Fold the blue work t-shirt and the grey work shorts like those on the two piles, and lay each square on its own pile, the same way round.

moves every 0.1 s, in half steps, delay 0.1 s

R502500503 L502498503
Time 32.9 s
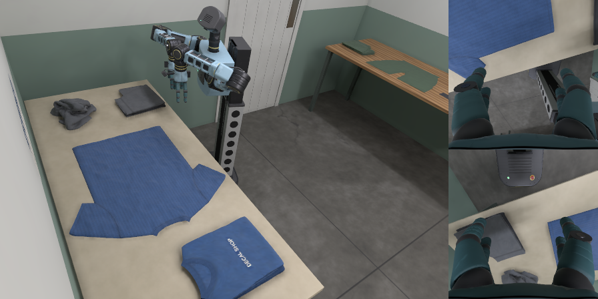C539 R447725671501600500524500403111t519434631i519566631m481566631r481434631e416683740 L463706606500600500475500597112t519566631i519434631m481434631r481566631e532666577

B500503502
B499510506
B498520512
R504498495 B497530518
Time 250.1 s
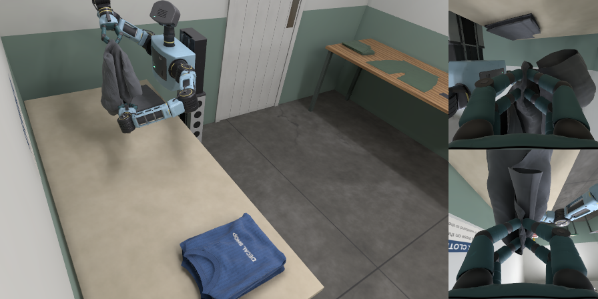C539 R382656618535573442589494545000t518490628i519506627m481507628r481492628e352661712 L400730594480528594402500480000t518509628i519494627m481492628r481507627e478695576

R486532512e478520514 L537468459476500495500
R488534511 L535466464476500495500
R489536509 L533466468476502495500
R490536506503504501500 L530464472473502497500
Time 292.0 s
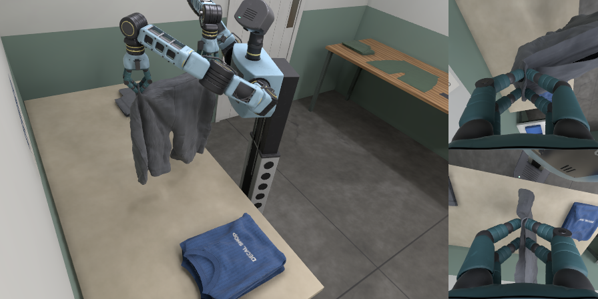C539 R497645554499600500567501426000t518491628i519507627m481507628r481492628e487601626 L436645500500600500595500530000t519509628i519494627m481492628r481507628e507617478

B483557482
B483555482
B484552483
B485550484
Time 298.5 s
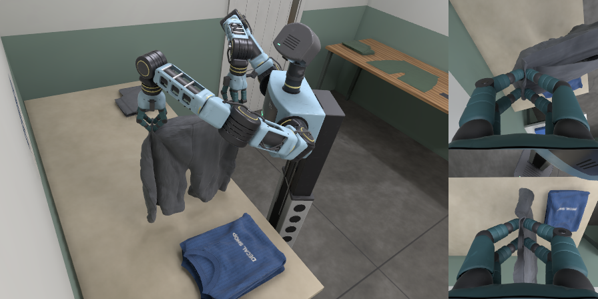C539 R521655507500600500554500416000t518491628i519507627m481507628r481492628e519605583 L453655463496600507598503519000t519509628i519494627m481492628r481507628e521621425

R489548529498502501500 L485546527510496506500
R487550530497500499500 L483548528511496508500
R486552533496500497500 L482550530511494508500
R484552537 L482550533514494508500
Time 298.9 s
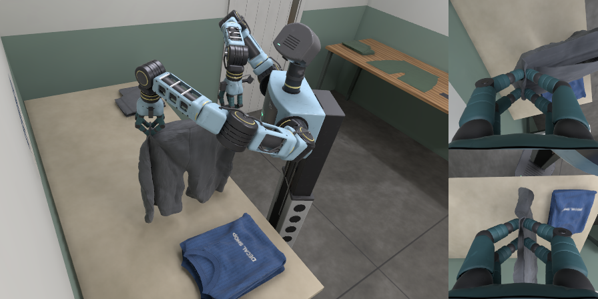C539 R519664512500600499553500415000t518491628i519507627m481507628r481492628e518609589 L450664468492599513597505522000t519509628i519494627m481492628r481507628e519626424

R483554539496500497500 L481552536514494508500
R481556540496500497500e494532547 L477552538514496508500
R480558543496500497500e495534549 L477554540514496508500
R480558546496500497500e498536549 L475554541514494508500
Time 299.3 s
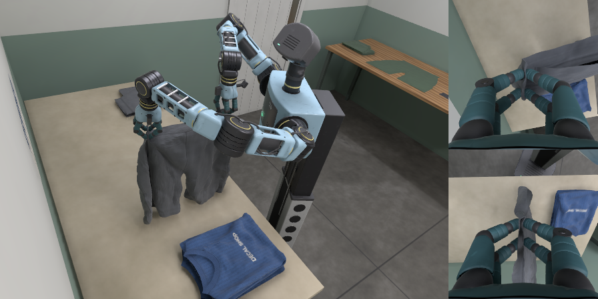C539 R516672517501600498553498415000t518491628i519507627m481507628r481492628e517613594 L447672473489598519597506525000t519509628i519494627m481492628r481507628e518629423

R476558548496498497500e499538551 L475554541514494508500
R476558548496498497500 L474556544514494508500
R476558548496498497500 L474556544514494508500
R478558547495500498500 L474554544515494510500
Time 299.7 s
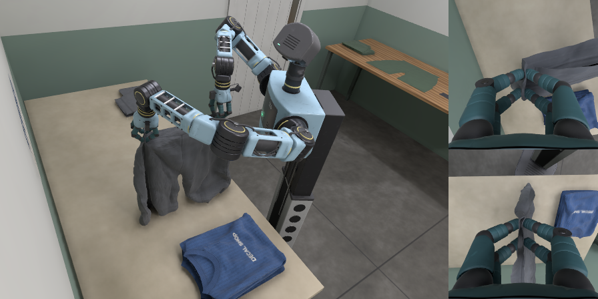C539 R511682525503600495553494415000t518491628i519507627m481507628r481492628e516620604 L442682481484595526595508529000t519509628i519494627m481492628r481507628e515635425

R478556547495500498500 L475554541515494510500
R479556544496500497500 L477552540514494508500
R479554544496500497500 L477552540514496508500
R479554544496500497500 L476550539514496508500e485532522
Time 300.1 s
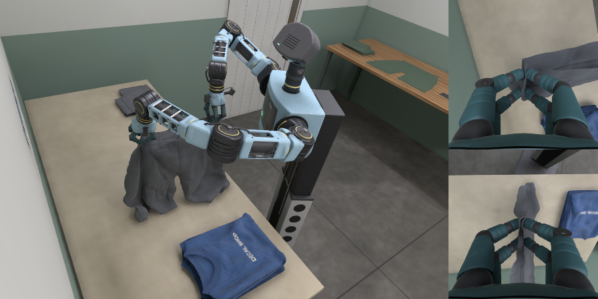C539 R507690531504600493553492415000t518491628i519507627m481507628r481492628e517625610 L438690488480593532594509532000t519509628i519494627m481492628r481507628e513639427

R479554544496500497500 L476552539513496507500e485532527
R479554541495500498500 L476550539513496507500e486532528
R479552541495498498500 L476550539513496507500
R479552541495498498500e518534533 L477550538514496508500
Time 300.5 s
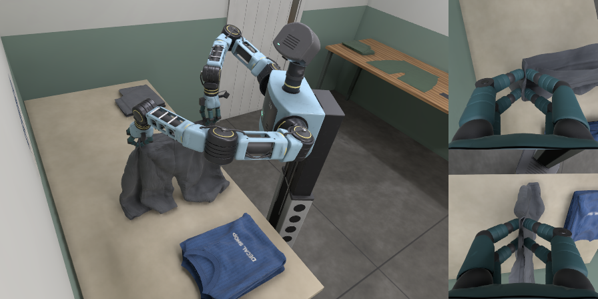C539 R502700539506599490552488416000t518491628i519507627m481507628r481492628e520633617 L433700495476589539593510535000t519509628i519494627m481492628r481507628e510645432

R479552541496500497500i500465472e517528527 L477548538514496508500
R478552542496500497500 L477548538514498508500
R478552542496500497500 L476548539513498507500
R478550542495500498500 L476548539513496507500
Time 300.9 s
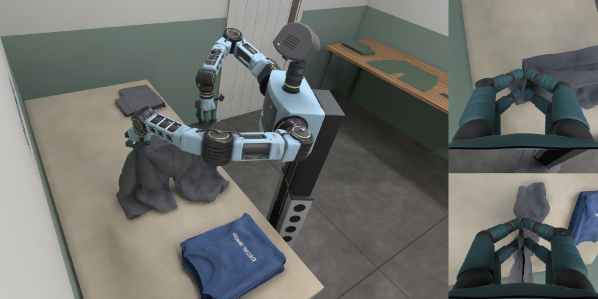C539 R498708545508599488552485416000t518491628i519507627m481507628r481492628e523638622 L429708502473585545592511537000t519509628i519494627m481492628r481507628e508652437

R479550544495500498500 L476548539513496507500
R479550544495500498500 L477548538513496507500
R479550541496500497500 L477548538511496508500
R479550541496500497500 L478546535511496508500
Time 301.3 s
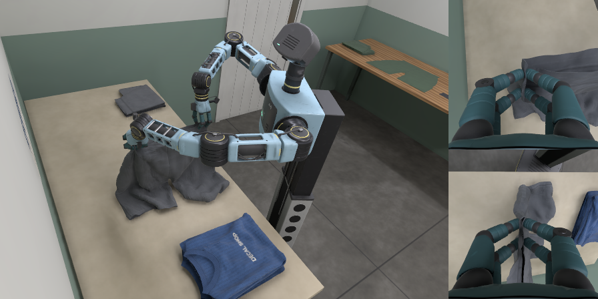C539 R494715551509598485552482416000t518491628i519507627m481507628r481492628e525642624 L425715508470582550592510539000t519509628i519494627m481492628r481507628e507657442

R483542535496498497500 L482540530510498506500
R488534527 L486530524507498505500
R494520517 L493518513505498504500
L498508505
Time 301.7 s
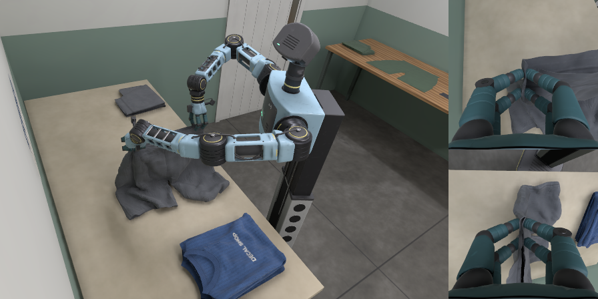C539 R490723558511598483552479417000t518491628i519507627m481507628r481492628e527646627 L421723514467578554591510541000t519509628i519494627m481492628r481507628e507665451

hold
L504498495501500502500
hold
hold
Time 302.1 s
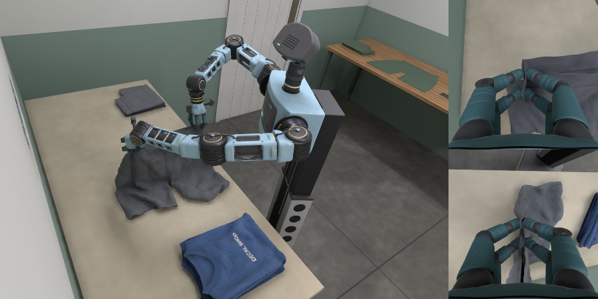C539 R490723558511598483552480417000t518491628i519507627m481507628r481492628e527646627 L421724515466577554590511541000t519509628i519494627m481492628r481507628e507665452

R504500500
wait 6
R505500497
R506500494 L506496494 B501499500
R508500493 L507496492 B501498500
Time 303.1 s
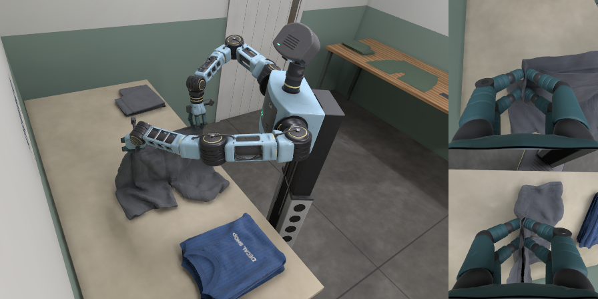C539 R490723559511598483552480417000t518491628i519507627m481507628r481492628e527646627 L421724515466577554590511541000t519509628i519494627m481492628r481507628e507665452

R510500492 L506498490 B501497500
R509500491 L508498489 B502496500
R512500489 L511496487 B503495500
R511500487 L512496484 B503495500
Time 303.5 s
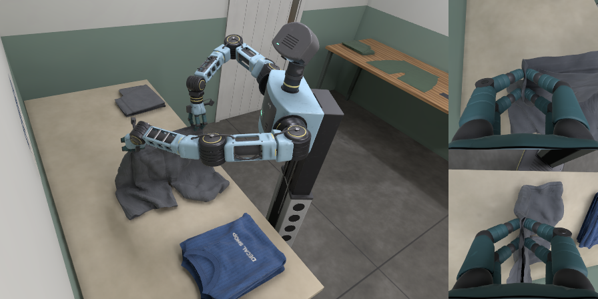C539 R490723559511598483552480417000t518491628i519507627m481507628r481492628e526646627 L420724515466577554590511541000t519509628i519494627m481492628r481507628e507665451

R514500483 L513498482 B503494500
R515498482e492492493 L513496479 B503493500
R518498479 L515496478 B504492500
R518500479 L517496477 B505492500
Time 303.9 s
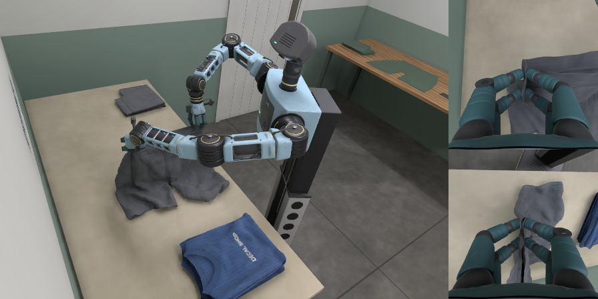C539 R489723559511598483552480417000t518491628i519507627m481507628r481492628e524646629 L420724515466577554590511541000t519509628i519494627m481492628r481507628e505664449

R519500476 L519498476 B505491500
R519500476 L517498472 B505491500
R519500473 L518498471 B505490500
R523500471 L522496470 B506489500
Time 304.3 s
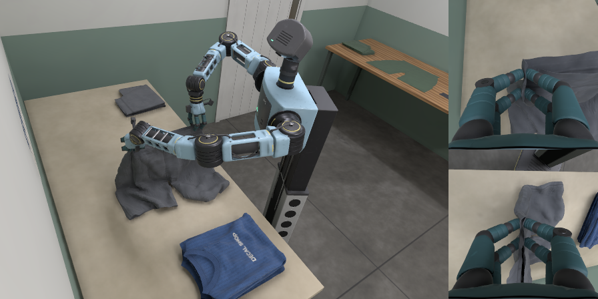C539 R489723559511598483552480417000t518491628i519507627m481507628r481492628e518645632 L420724516466577554590511541000t519509628i519494627m481492628r481507628e503663447

R523500471 L521496468 B506488500
R523500471 L523496467 B506488499
R524500469 L523498467 B506488499
R526498465 L525496466 B507487500
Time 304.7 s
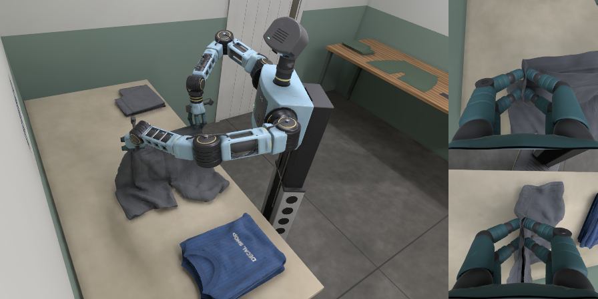C539 R489724560511598483552480417000t518491628i519507627m481507628r481492628e513644635 L420724516466577554590511541000t519509628i519494627m481492628r481507628e502662445

R528498464 L525498463 B508487500
R528500464 L524498461 B508486500
R526500465497500499500e479492475 L524498461 B507486500
R527500462 L526496460 B507485500
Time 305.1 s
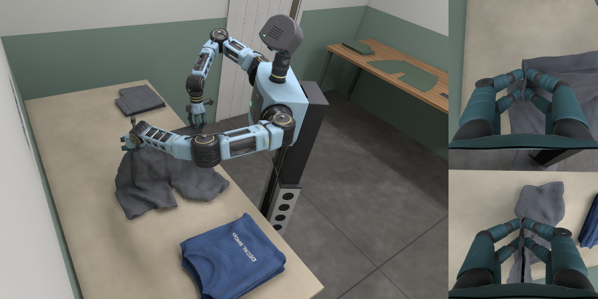C539 R489724560511598483552480417000t518491628i519507627m481507628r481492628e506644637 L420724516466577554590511541000t519509628i519494627m481492628r481507628e501661444

R530500463 L529496461 B508485500
R531500460 L528496459e516490466 B508485500
R529500461 L526498460 B508485500
R531500460 L527498458 B508485500
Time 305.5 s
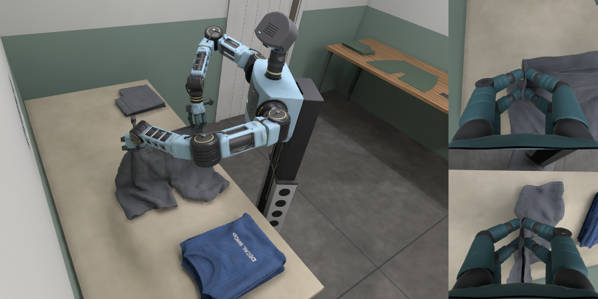C539 R489723560511598483552480417000t518491628i519507627m481507628r481492628e501642638 L420723516466577554590511541000t519509628i519494627m481492628r481507628e500660444

R531500460 L530498458 B509484500
R531500460 L530498458 B509484500
R531498460 L528498459 B508484500
R531500460 L528498459 B508485499
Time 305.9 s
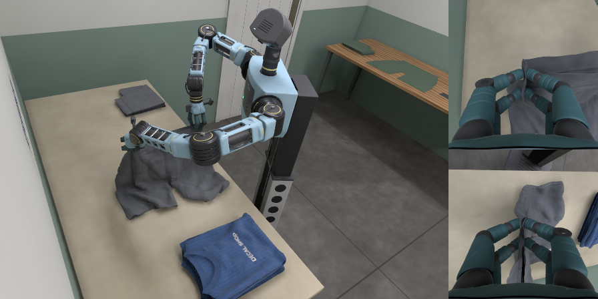C539 R489724560511598483552480417000t518491628i519507627m481507628r481492628e493642640 L420724516466577554590511541000t519509628i519494627m481492628r481507628e500659444

R532498459 L530496458 B508485499
R532500459 L530496458 B508485500
R531500460 L528498459 B508484500
R530500463 L527498462 B508484500
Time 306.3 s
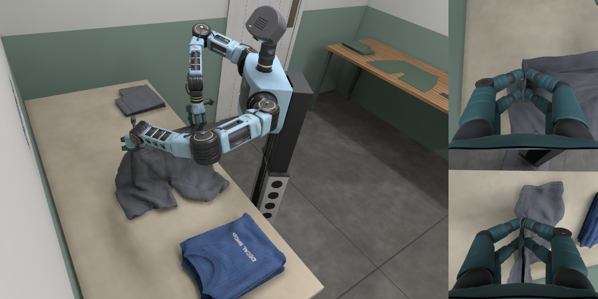C539 R489724560511598483551480417000t518491628i519507627m481507628r481492628e484642640 L420724516466576555590511541000t519509628i519494627m481492628r481507628e500659445

R528500464 L525498463 B508485500
R528500464 L525496463 B508486500
R530500463 L527496462 B508486500
R530498463e487498459 L527498462 B508486500
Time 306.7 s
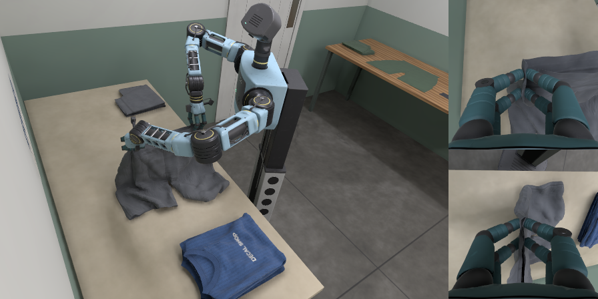C539 R489724560511598483551480417000t518491628i519507627m481507628r481492628e478642640 L420723516466577555591511541000t519509628i519494627m481492628r481507628e501659446

R528498464e488496461 L526498465e524496477 B507486500
R525498468 L525498466 B507486500
R526498469 L524496469 B507487500
R526500472 L522496470 B507488500
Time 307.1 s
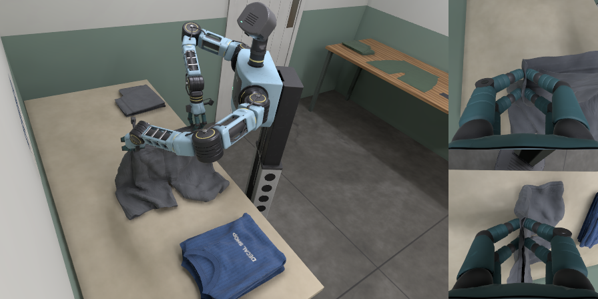C539 R489723560511598483551480417000t518491628i519507627m481507628r481492628e471641639 L420723516466577555590511541000t519509628i519494627m481492628r481507628e502658448

R525500470 L522498470 B506489500
R523500471 L520498470 B506489500
R524500473 L521498472 B505489499
R523500476 L520496475 B505490499
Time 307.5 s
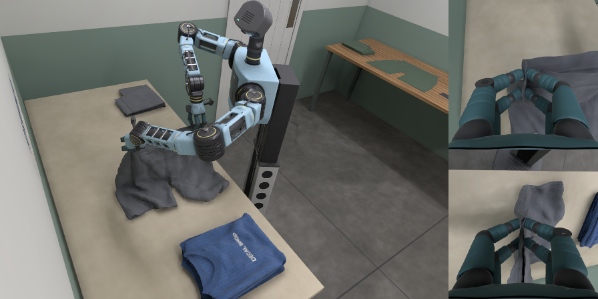C539 R489724559511598483551480417000t518491628i519507627m481507628r481492628e467642638 L420724515466577555591511541000t519509628i519494627m481492628r481507628e503658450

R521500479 L519496480 B505491500
R519498480 L518496479 B505491500
R517498481 L516498480 B504492500
R518498483 L515498482 B504493500
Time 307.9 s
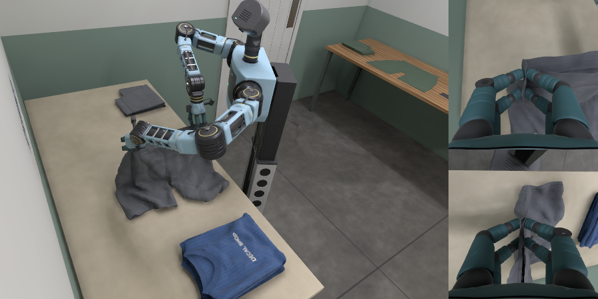C539 R489724559511598483551480417000t518491628i519507627m481507628r481492628e464642637 L420724516466577555591511541000t519509628i519494627m481492628r481507628e504658452

R516500484 L515496485 B503494500
R516500487 L513496486 B503494500
R514500488 L509496488 B503495500
R513498490 L510496492 B502496500
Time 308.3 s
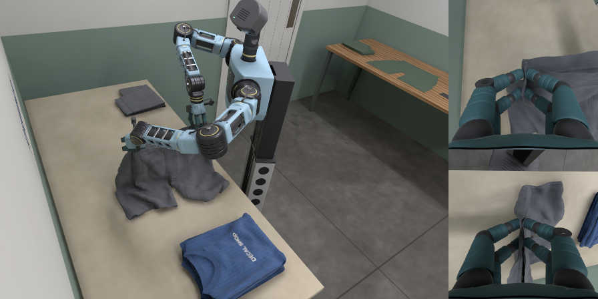C539 R490724559511598483551480416000t518491628i519507627m481507628r481492628e463642637 L421724515466577555591511541000t519509628i519494627m481492628r481507628e505658453

R510498494 L506498494 B501497500
R509498495 L508498493 B501498500
R510500497 B501498500
hold
